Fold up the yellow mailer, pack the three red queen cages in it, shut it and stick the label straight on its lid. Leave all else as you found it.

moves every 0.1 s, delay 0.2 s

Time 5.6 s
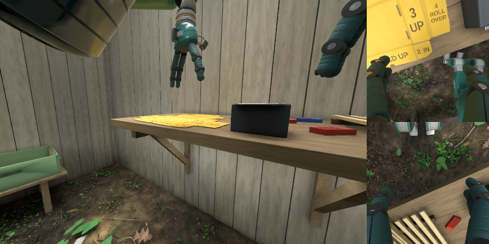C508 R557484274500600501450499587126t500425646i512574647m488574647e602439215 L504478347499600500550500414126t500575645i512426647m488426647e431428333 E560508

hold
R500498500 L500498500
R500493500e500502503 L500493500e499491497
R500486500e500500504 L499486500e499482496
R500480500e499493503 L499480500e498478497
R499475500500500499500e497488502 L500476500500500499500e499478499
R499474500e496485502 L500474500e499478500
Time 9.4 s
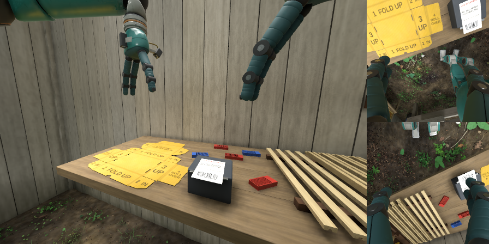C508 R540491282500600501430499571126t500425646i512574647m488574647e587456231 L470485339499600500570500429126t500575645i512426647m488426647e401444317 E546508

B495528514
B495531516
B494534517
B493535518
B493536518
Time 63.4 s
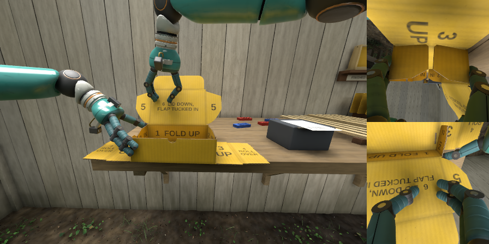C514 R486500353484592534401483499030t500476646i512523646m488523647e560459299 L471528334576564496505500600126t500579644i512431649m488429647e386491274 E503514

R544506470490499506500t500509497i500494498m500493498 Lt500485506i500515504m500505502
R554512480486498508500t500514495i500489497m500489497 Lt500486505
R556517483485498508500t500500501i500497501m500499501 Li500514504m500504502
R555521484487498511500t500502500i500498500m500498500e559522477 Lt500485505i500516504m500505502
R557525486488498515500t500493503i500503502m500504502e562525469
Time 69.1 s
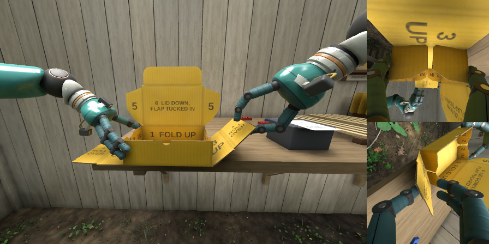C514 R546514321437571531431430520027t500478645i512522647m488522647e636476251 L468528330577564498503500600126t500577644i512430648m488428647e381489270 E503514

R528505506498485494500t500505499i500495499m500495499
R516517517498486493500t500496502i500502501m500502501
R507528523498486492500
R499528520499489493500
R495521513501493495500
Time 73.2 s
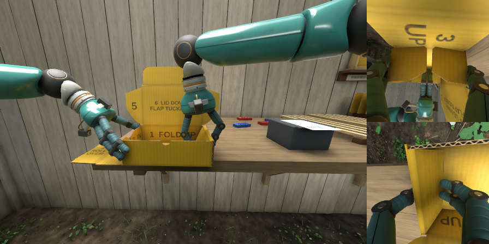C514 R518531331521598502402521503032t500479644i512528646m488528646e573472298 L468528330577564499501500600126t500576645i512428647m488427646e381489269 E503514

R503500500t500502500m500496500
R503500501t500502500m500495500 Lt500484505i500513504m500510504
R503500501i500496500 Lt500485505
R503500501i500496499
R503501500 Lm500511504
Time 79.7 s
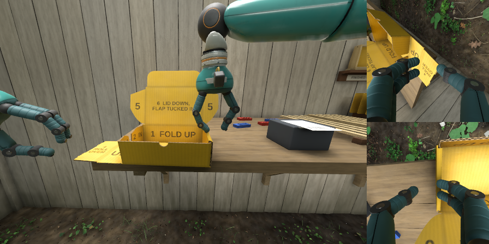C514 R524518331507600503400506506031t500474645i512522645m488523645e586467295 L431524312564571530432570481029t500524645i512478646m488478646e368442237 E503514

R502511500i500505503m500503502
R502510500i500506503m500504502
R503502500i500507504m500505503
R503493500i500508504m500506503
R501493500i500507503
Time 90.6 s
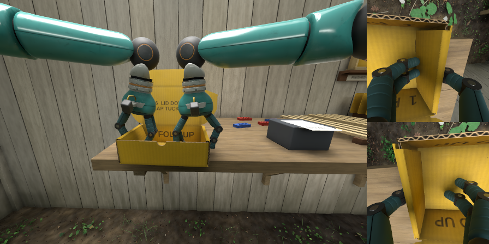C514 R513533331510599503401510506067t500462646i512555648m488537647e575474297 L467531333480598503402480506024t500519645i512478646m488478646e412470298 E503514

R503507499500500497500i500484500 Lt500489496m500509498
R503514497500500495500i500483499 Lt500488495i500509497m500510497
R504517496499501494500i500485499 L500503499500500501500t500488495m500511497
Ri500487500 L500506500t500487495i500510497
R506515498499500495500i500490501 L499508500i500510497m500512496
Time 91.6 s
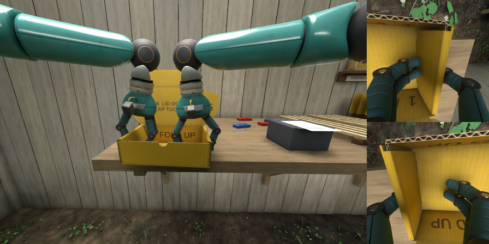C513 R512534331511599504401511507058t500462646i512539645m488535646e573474298 L468532333480598504402480506021t500518644i512480645m488480646e413470298 E503514

Ri500489502m500503501 L498512500
Ri500488503 Lt500481492m500514496
R507515498m500504501 Lt500480491i500512496m500514495
hold
Ri500488502
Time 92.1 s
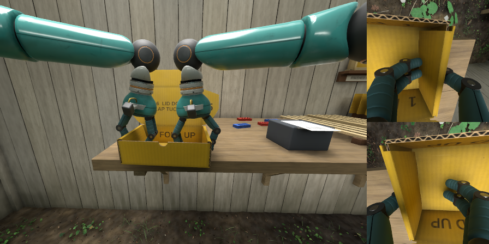C513 R512534332511599503401511508058t500462646i512538646m488536647e574474298 L468533333480598504402480506016t500517644i512484644m488484645e413471298 E503514

Rm500503500
hold
Rm500503500 Lt500484494i500506499m500507499
Li500505499
hold
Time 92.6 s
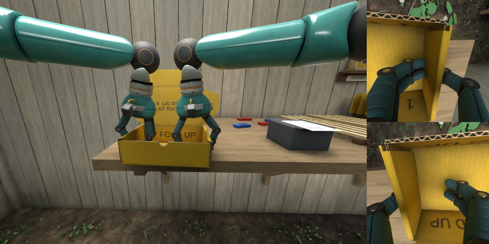C514 R512533331511599503401510507059t500462646i512537646m488537647e574474298 L467533333479598503402479505007t500513642i512489642m488489643e413471298 E503514

Lm500506498
Rm500501500 Lt500486494i500504499
Li500503499
R508508498t500498500i500491502m500503500 L502506500
R507495498 L501502500t500485494i500504499
R506488500i500495502 L502499502t500485493i500507498m500509497
R505490503i500503500m500499500 L505500503t500485494i500508498m500510497
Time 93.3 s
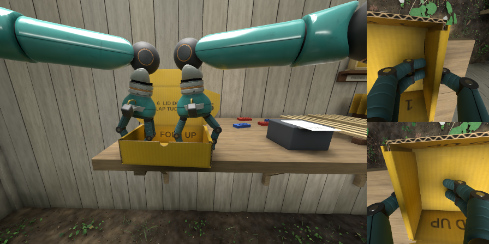C514 R514532331513599502401513507058t500460646i512531648m488540647e574473298 L467533333479598503402479506005t500511642i512489643m488489643e412471298 E503514

R509496506500499499500i500508499 L509500505i500510497m500512496
R515500509500499499500i500509498 L514501508500499500500i500511496
R519501512500499499500 L518501510t500485493i500512496m500513495
R521501514500498500500 L521501512500499500500
R522501515 L522501513500498500500
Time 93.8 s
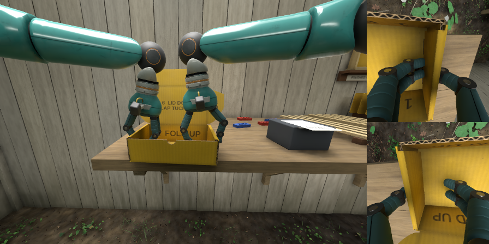C514 R520530334516599503401516506062t500460646i512538647m488540647e576471297 L472533336479598503402479505005t500510643i512489644m488488644e419471300 E503514

R522501515500499500500 L523502513t500483492m500514495
R522501515500499500500 L522502512500499500500
R519501513500498500500 L519502510500499500500
R516501511 L515502508
R511501507 L510502506
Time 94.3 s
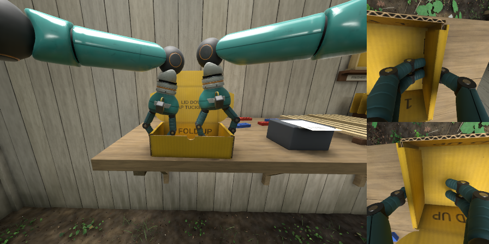C514 R530529342515599503401515503062t500460646i512539647m488540647e582471296 L483533342480598502402480503005t500511644i512489645m488489645e430472303 E503514

R505506503 L506503504500499500500
R500514500e499504500 L501506501
R498518498e498506500 L499508500
R498515499500501500500e499506500 L498510499
R500513499 L498513499
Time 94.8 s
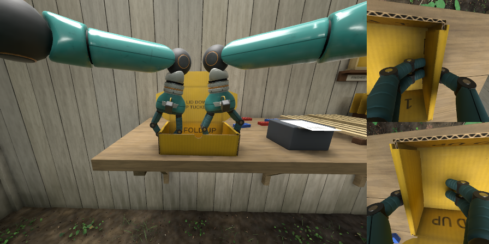C514 R534533344515599504401515502061t500460646i512538646m488539647e583472296 L487533345480598502402480502004t500510644i512489644m488489645e436472304 E503514

L498514500
Ri500505502m500503501 L498515500499500501500t500486493i500507497m500510496
Rm500504501 Lt500488495i500505498m500507498
Ri500506502 L498513500t500494498i500502500m500503500
Ri500507503m500505501 Lt500499500i500500501m500499501
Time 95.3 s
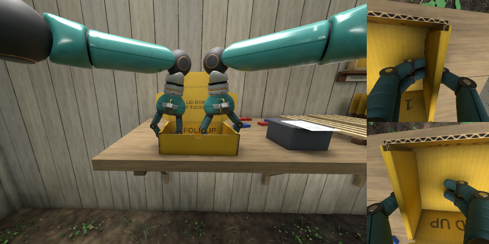C513 R533533345513599504401513503059t500460646i512535645m488536646e584472296 L487534345480598503402480502004t500511644i512490643m488490644e436473304 E503514

Ri500508503 L497510500t500501500i500498501m500498501
Ri500509503m500506502 L497505500t500500499
Ri500509503 L497503500
Ri500510503m500507501 L497501500t500500499i500496501m500496501
Ri500510503m500507501 L498498500t500502499i500494501m500494501
Ri500511503 L498494500t500503500i500494501m500494501
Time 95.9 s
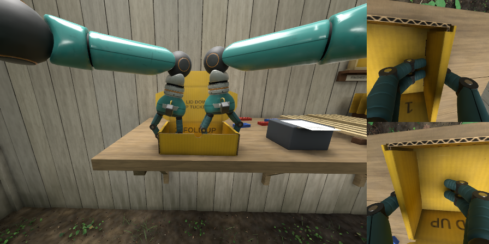C514 R533533344513599504401513503060t500460646i512536646m488537646e584472296 L487535345480598502402479502008t500514644i512489643m488489644e436473304 E503514

Rm500508501 L499494501t500502500
Ri500512503 Li500501500m500499500
Ri500513502 L500500501t500503501i500500501m500499501
Lt500504501i500498501m500498501
Ri500514502 Lt500504502i500497502
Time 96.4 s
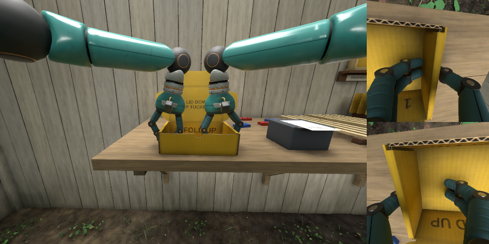C514 R534533344513599504401513503061t500460646i512536647m488539647e584472296 L487532345479598502402479502016t500516644i512484645m488483645e436472304 E503514

Li500497501m500498501
Ri500515502 L500498501t500505501i500495501m500496501
L499483501499501497500e494488500
Ri500516502 L499468501499503493500t500504500i500496500m500496500
L500464499498508483500t500504500i500496500m500495500
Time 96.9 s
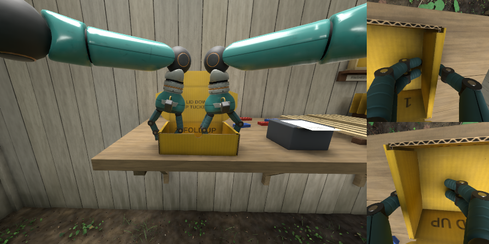C514 R534533344513599503401513503061t500460646i512537647m488539647e584472296 L487529344481598502402481502027t500523646i512479646m488479646e435470304 E503514

Ri500516501 L498470497497513476500i500496500
Ri500516501 L484474498501523477500t500505500i500495500m500495500
Ri500517501m500505500 L470476500506532480500i500496500
L466479504509535483500t500505500i500495500m500495500
Ri500517501 L469482508510536484500
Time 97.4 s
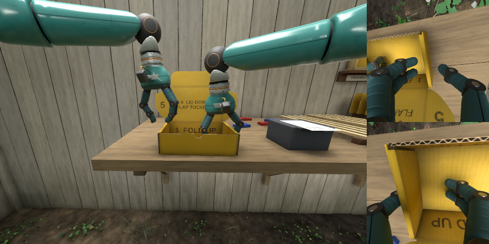C514 R534533344513599504401513503062t500460646i512538647m488540647e584472296 L481512343517598503408515536039t500529646i512473646m488473647e412468298 E503514

L474488512510536484500t500505500i500494500m500494500
Ri500518501m500504500 L477492517510536483500i500496500m500496500e482509488
L482497524512535483500t500506500i500494500m500494500e494511495
Ri500518501 L488502531515533483500t500504500i500496500m500496500e506514503
Ri500519501m500503500 L493507536518531482500t500506500i500494500m500494500
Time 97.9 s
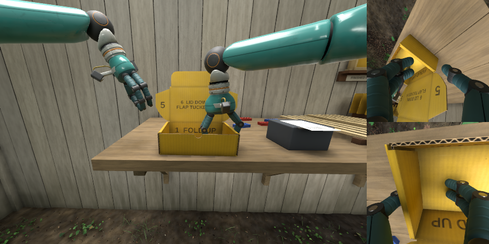C514 R534533344513599504401513503062t500460646i512538646m488541647e584472296 L468505350549587500458524587051t500535646i512466646m488466647e399472291 E503514

L498509536519528482500t500504500i500496500m500496500
Rm500502500 L511508520515519487500t500506500i500494500m500494500
L523505503509510493500t500504500i500496500m500496500
Ri500520501 L524503496505505497500t500504500i500496500m500496500
Rm500501501 L518502496503502498500t500502500
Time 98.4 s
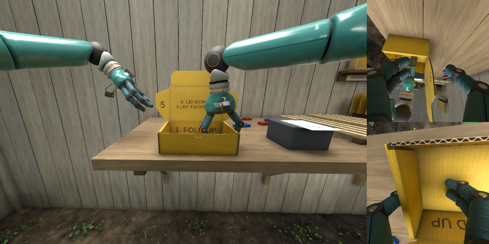C514 R534533344513599503401513503062t500460646i512538646m488541646e584472296 L472507362569572497502503600066t500542646i512459646m488459647e407479295 E503514

Ri500520501 L509502498501501499500
Rm500500501 L502502500
Ri500521501
hold
Rm500499501 L500501500t500502500i500498500m500498500
Ri500522501 L500497489
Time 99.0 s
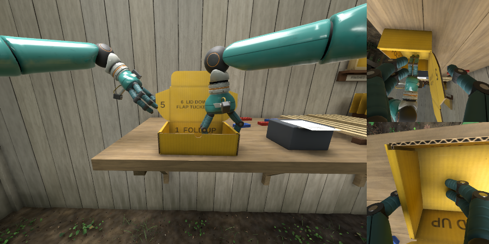C514 R534533344513599504401513503062t500460646i512538646m488541647e584472296 L477507360571571497504500600070t500544646i512457646m488457647e408481295 E503514

L499494479t500504500i500496500m500496500
L499495476e478499487
Ri500523500m500498500 L500498477t500504500i500496500m500496500
L503501476499498500500t500504500i500496500m500496500
L507502474500496500500t500503500i500496500m500496500
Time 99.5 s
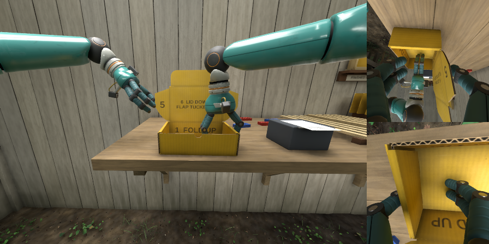C514 R534533344513599504401513503062t500460646i512538646m488541647e584472296 L477505351570571497504500600078t500549646i512454646m488454647e399482289 E503514

Ri500524500m500498500 L513501477500493500500t500503500i500495500m500495500
Rm500498500 L519500481500491499500
Rm500497500 L524498489500489499500t500502500i500495500m500495500
Ri500525500 L528496496500487500500i500497500m500497500
L532495503500486500500t500504500i500495500m500495500e510493510
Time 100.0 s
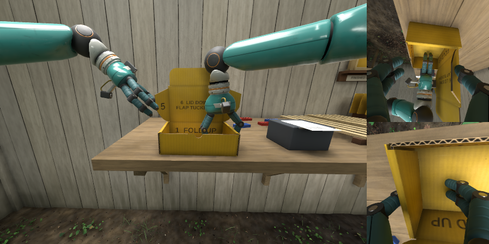C514 R534533344513599503401513503062t500460646i512538646m488540646e584472296 L483506339570571507491500600092t500557645i512448647m488448647e392482283 E503514

Ri500525500m500499500 L532495509500487499500t500502500
Rm500501500 L528497515500490499500
Ri500525500 L522499521500494500500
L517502524500497500500
L513505523
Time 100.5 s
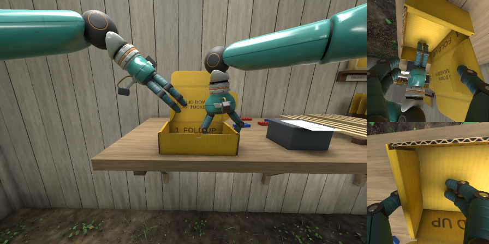C514 R534533345513599503401513503061t500460646i512539646m488538647e584472296 L498504343567571522468500595102t500561645i512443647m488443647e400480290 E503514

L508505518
Ri500525500 L503504510
L495500495500502500500
L487497483500504500500
L478497479500508500500
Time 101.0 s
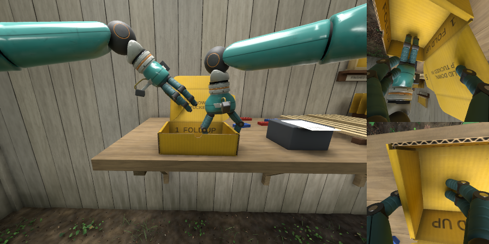C514 R534533345513599503401513503062t500460646i512539646m488538647e584472296 L502504350567571523467500594100t500559645i512443647m488443647e405481293 E503514

Rt500498500i500527500m500503500 L471499482500512500500t500501501
R499506499i500528500 L466501489499514500500
R498499499m500502500 L465502496497512501500e485496489
R497489499 L474503497489498508500t500499500
R498478500t500498500i500517497m500502500 L485505494481483517500
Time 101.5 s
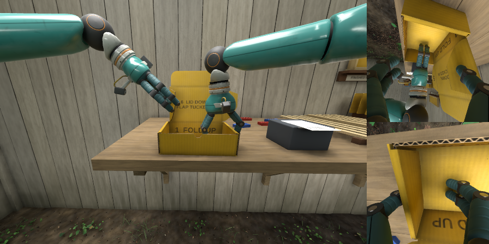C514 R534532344514599503401514503067t500458646i512545648m488541647e584471296 L488503340570571510485501599101t500560646i512443647m488443647e394481285 E503514

R500468499500500499500i500490500 L493506493477476521500
R502466498500499503500t500498500i500481501m500502500 L497507495477473522500
R510474497498495512500i500479500 L500507499483469520500
R520482495497489520500 L503507500492465518500
R528482491501478520500 L505507500497463517500
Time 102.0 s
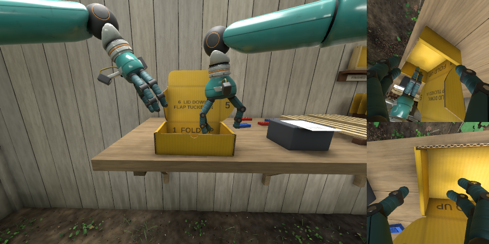C514 R534519343511599503401511501074t500456646i512552647m488542647e589465294 L481507338542591501447523582100t500559646i512443647m488443647e402470292 E503514

R530478489507469517500 L507507500499463517500
R529478492510465516500 L506508501499462517500e531487515
R528481497511464516500e537500472 L505511501499463516500e533490514
R525486502511464515500 L504518501499472512500
R522490507511464515500 L502524500500483508500
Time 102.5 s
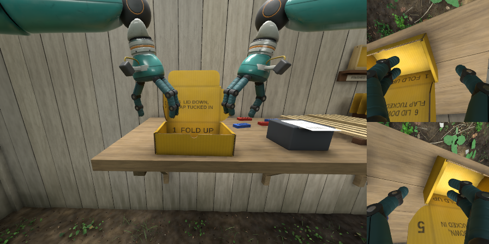C514 R548507340475596507414481452070t500456646i512544646m488543647e614466280 L483511338505599513403501526100t500559646i512443647m488443647e416463299 E503514

R519498516513465515500 L500531500500491504500
R517502525516467515500 L500532500
R513506532518469516500 L500527500
R509507536518472515500 L500518500
R495506524515480511500 L500508500
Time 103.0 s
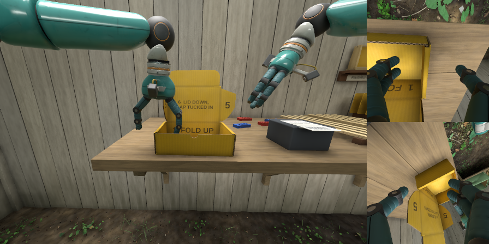C514 R559504348445583504467483407070t500456646i512544646m488543647e615474278 L483525339491599512400491502100t500559646i512443647m488443647e421470301 E503514

R479505508510489507500 L500503500
R475504499506495504500
R480503497504497502500e500504500
R489502498
hold
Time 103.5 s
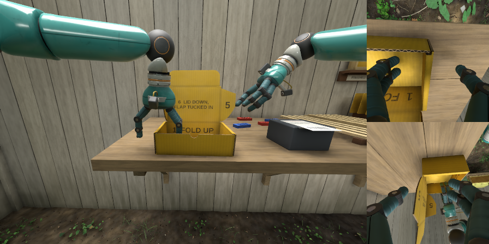C514 R552506355431572503495499400070t500456646i512544646m488543647e609479282 L483528339492599512400491503100t500559646i512443647m488443647e421471301 E503514

hold
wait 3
L500500499
hold
L501500499
hold
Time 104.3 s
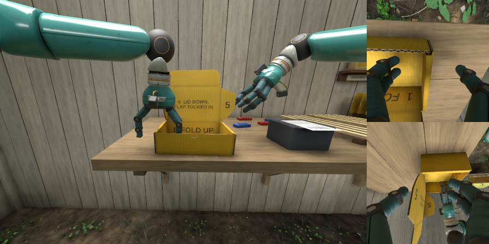C514 R550506355431572503495500400070t500456646i512544646m488543647e610479282 L483528338492599512400491503100t500559646i512443647m488443647e420471301 E503514

hold
hold
L494511500500501500500
R499500498t500498500i500502500m500503500 L489520500
R494499488500500501500 L491521500500501500500
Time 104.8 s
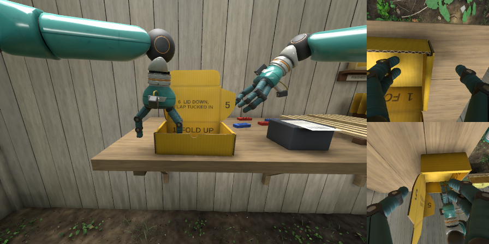C514 R550506355431572503495500400070t500456646i512544646m488543647e609479282 L483530338492599513400491503100t500559646i512443647m488443647e420472300 E503514

R491498478500500502500t500495500i500504500m500505500 L497515501
R494500475 L499513500
R496501478499500501500t500496500i500504500m500504500
R492502478499503501500t500497500i500504500m500504500
R487503476500506500500t500497500i500504500 Li500499502
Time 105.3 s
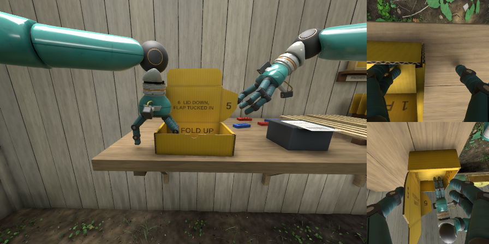C514 R547506345429571504495500400081t500449645i512547646m488548647e617481276 L481534339495599513400495505100t500559646i512443645m488443647e417474299 E503514

R482502479500508500500t500497500i500504500m500504500e514498485
R477499486500510500500e509495491
R473496494500512501500t500499500i500505500m500505500 L498511500i500498503
R471495501500513501500t500501500i500503500m500503500
R470494509500513500500t500498500i500505500m500505500
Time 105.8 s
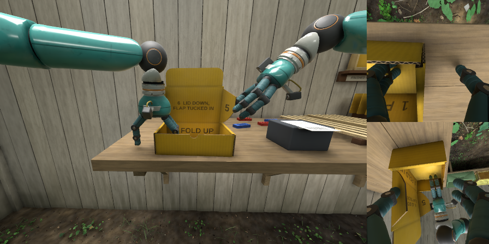C514 R537506336431571516477500403094t500441645i512553646m488553647e623481269 L481534339496599512400495505099t500559646i512443646m488443647e416474299 E503514

R470494515500512500500
R474496521500509500500 Li500498501
R480499525501505500500t500502501
R487502527501502500500i500501500 Li500497501
R491504525
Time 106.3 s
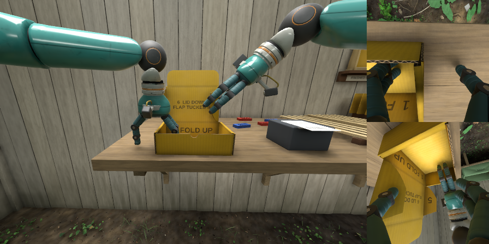C514 R524504344436571529459500409101t500439645i512557646m488557647e615480277 L481534339496599513400496504100t500559646i512443647m488443647e416474299 E503514

R494505519
R498504510
R504499493500499500500
R510496479500496500500e517495487
R519496474499492500500e522495483
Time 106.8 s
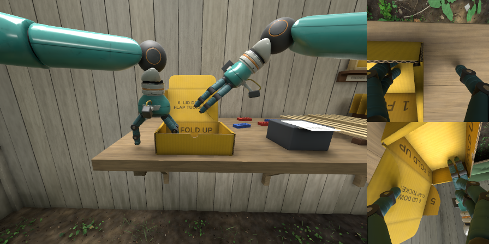C514 R522505349436571529459500409099t500442646i512558646m488557647e611481281 L481534339496599513400496504100t500559646i512442647m488443647e416474299 E503514

R527498477499488500500t500498500e521498481 L500511499t500502500i500495500m500497500e507500503
R533500484499486500500t500498500e518500482 L500506499
R537500491499486500500e514499485 L500498499i500494500m500498500
R535502493496492497500t500501500e510495490 L500487499
R531501491493500493500 L501475500
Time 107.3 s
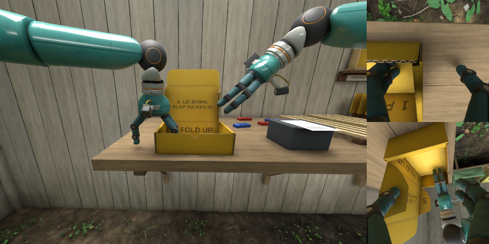C514 R537504338431571515478500402101t500440646i512558646m488557647e621479271 L480533338494599512400494504104t500561646i512439647m488440647e417473299 E503514

R528500490491504491500 L500469500i500502500
R526502490490506491500t500503500i500497500m500498500 L499470500
R523502487490517493500t500505500i500496500m500497500 L499470500
R519502482490529496500t500503500 L494471502
R517502479490534497500t500503500i500497500m500496500 L474480508
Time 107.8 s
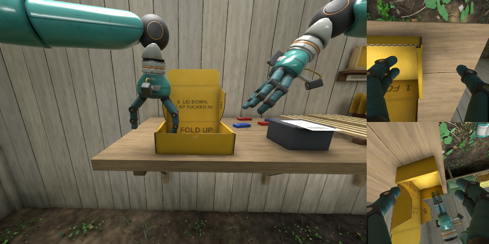C514 R552504332443581510466488407096t500443646i512556646m488556647e627473266 L480518338492599513400491504105t500561646i512439647m488440647e418465300 E503514

R516502480490535497500i500496500e516477474 L452490515
R514502481489535497500t500510501i500490501m500491501 L442496519
R515501481489534498500t500503500i500494500m500495500 L441496520e467493482
R517501480490535497500t500502500i500496500m500496500 L440495519
R516501481490535497500t500500499i500496499m500496499 L441494518
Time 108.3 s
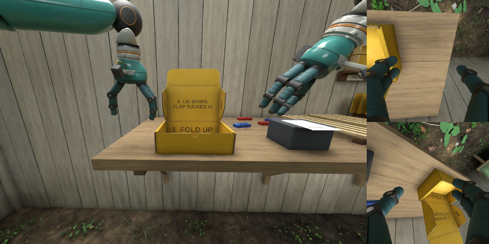C514 R561505322460588526417477450081t500450646i512547647m488549647e635462252 L457511346492599512400491504105t500561646i512439647m488440647e403461293 E503514

R515502481489535497500i500497500m500496500 L441496519
R516501482490535497500t500506500i500495500m500495500 L443495519
R516501482490535497500t500504500m500496500 L448496517
R516501481490535498500t500508500i500495500m500495500 L455497514
R516501482490535498500t500503500i500496500m500495500 L469498510
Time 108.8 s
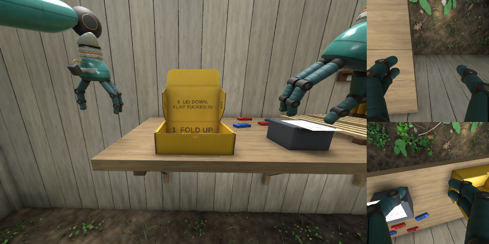C514 R571506312484595528404479516072t500453646i512542646m488543647e637456247 L426508356492599512400492504105t500561646i512439647m488440647e392459285 E503514

R516501482490535497500t500504500i500495500m500495500 L481498506
R516502482489535497500t500504500i500496500m500495500 L491499503e499497499
R515502483490534497500t500505500i500495500m500495500 Le500496500
R514501485491530497500t500505500i500495500m500495500
R512501487492525498500t500505500
